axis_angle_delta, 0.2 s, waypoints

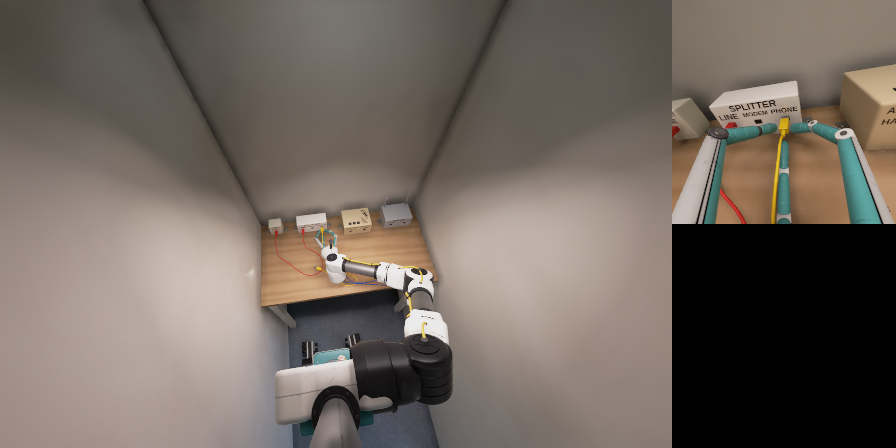R 683 -29 41, 92 13 -38, -14 -77 -62, 23, tips 0 -19 199, 16 9 199, -16 9 199. Base. Camera 42 -17 1226, 50 -7 -86, -14 -99 0

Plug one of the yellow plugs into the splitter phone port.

position: -0.5 0.1 0.0; rotation: -0.94 -0.10 -0.32 10.9; gripper: 2.4; thumb: 0.0 0.0 0.0; index: 0.0 0.0 0.0; middle: -0.1 0.0 0.0
base: 0.0 0.0 0.0
